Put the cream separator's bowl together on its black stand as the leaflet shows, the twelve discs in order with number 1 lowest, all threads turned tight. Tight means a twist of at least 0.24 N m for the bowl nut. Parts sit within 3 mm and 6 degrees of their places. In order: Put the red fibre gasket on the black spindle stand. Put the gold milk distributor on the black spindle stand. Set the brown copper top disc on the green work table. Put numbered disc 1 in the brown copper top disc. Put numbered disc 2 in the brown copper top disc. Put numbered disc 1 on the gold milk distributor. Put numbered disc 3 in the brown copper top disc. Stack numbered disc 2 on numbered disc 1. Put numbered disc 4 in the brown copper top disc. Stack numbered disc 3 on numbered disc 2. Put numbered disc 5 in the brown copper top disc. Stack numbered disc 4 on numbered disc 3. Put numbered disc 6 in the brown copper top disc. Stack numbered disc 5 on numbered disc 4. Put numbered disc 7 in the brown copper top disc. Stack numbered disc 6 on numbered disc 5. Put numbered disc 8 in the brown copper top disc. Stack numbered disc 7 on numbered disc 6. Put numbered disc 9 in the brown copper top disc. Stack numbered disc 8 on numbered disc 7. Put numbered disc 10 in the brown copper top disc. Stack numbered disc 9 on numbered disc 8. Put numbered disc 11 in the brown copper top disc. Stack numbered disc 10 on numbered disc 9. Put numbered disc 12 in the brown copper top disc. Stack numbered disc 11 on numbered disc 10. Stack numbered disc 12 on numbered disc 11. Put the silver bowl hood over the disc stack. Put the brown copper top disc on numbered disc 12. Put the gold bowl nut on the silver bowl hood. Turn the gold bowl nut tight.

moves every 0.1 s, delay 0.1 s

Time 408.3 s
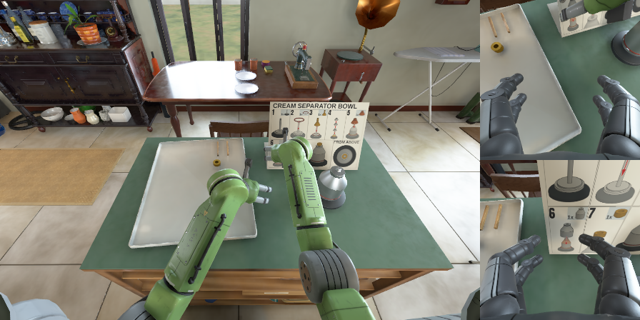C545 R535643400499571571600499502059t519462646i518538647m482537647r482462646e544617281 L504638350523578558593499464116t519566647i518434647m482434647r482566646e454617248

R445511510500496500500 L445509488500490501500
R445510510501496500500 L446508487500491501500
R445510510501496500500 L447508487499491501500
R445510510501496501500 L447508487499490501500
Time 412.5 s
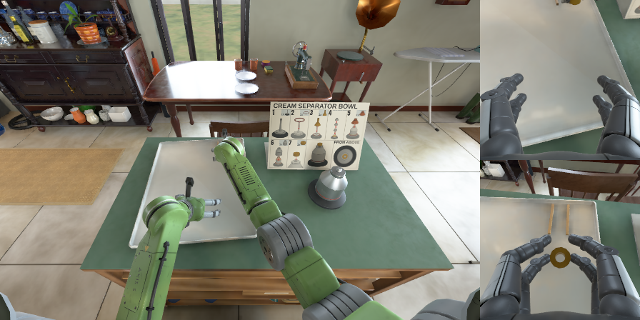C545 R490649406488570570599500517025t519480646i518521646m482524648r482476648e528611292 L466647342509578561599499486116t519566647i518434647m482434647r482566646e449619229

R553485482500499500500m500492498r500508498
R553485482
R553485481m500491497r500509497
R552484481
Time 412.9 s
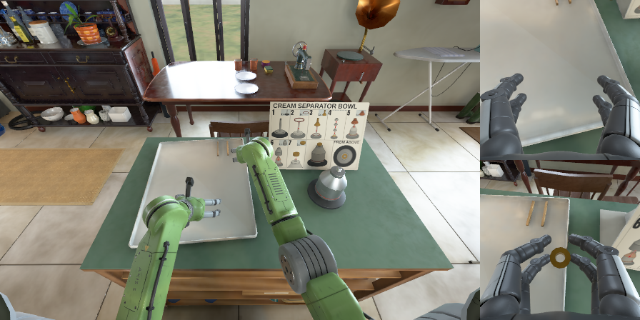C545 R511643399487570570598500518025t519480646i518521646m482524647r482477648e539615282 L466647342509578561599499486116t519566647i518434647m482434647r482566646e449619230

R552485481499500499500m500491497r500510497
R553485481m500490497r500510497
R553485481
R553485481500499500500r500511496
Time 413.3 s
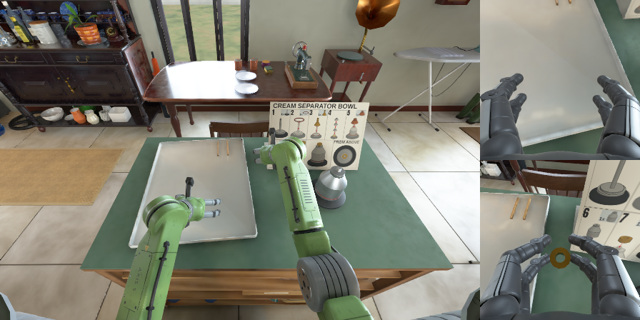C545 R532637392487570570598500518025t519480646i518521646m482523647r482477647e546616274 L466647342509578561599500486116t519566647i518434647m482434647r482566646e449619230

R553484481m500489496
R553485481r500512496
R553484482m500488496
R552485482
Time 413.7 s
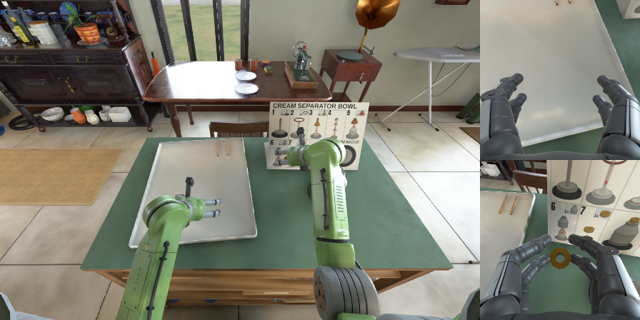C545 R553631384486570570598500519025t519480646i518521646m482523647r482477647e553615269 L466647342509578561599500486116t519566647i518434647m482434647r482566646e449619230

R552485481m500488497r500513496
R552485481499499500500m500487497
R552484481
R551484481m500486496r500514495
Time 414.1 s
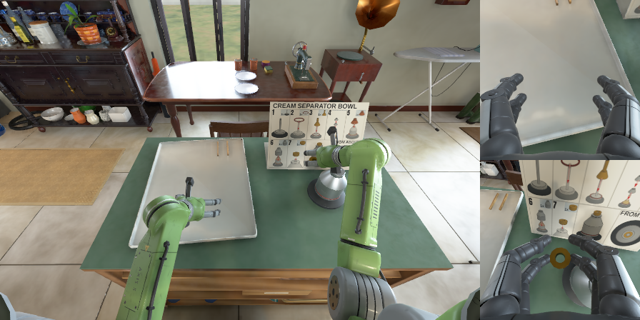C545 R574625377485570569598500520025t519480646i518521646m482523647r482477647e559612267 L466647342509578561599500486116t519566647i518434647m482434647r482566646e449619230

R547486482500500499500
R536492486r500515495
R523500491m500485495
R510502496500500500500
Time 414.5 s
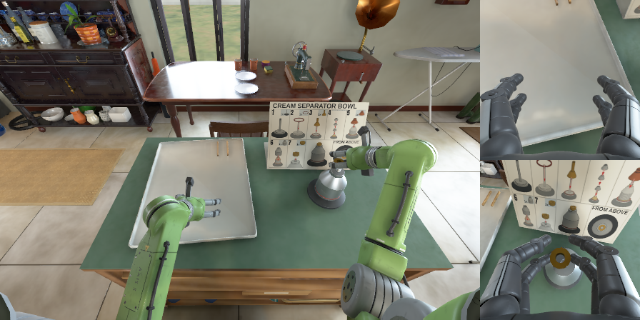C545 R589622371486570570598500521025t519480646i518521646m482523647r482477647e563610267 L465647342509578561599500486116t519566647i518434647m482434647r482566646e448619230

R503501498r500515495
R499499499m500484495r500516495
hold
hold
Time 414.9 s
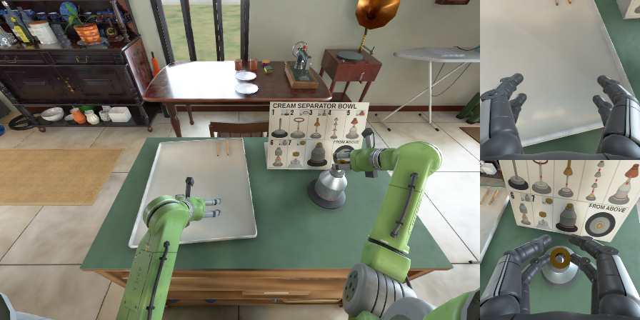C545 R590622371486570570598500521025t519480646i518521646m482523647r482477647e564610267 L465647342509578561599500486116t519566647i518434647m482434647r482566646e448619230

Rm500483495r500517495
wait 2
Rm500482494r500518494
hold
R498499499r500519494
Rm500481494
hold
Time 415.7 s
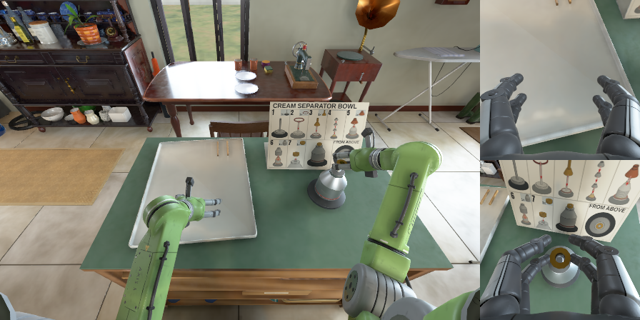C545 R590622371486570570598500521025t519480646i518521646m482523647r482477647e564610267 L465647342509578561599500486116t519566647i518434647m482434647r482566646e448619230

Rr500520494
hold
Rm500480493
R499503498r500521493
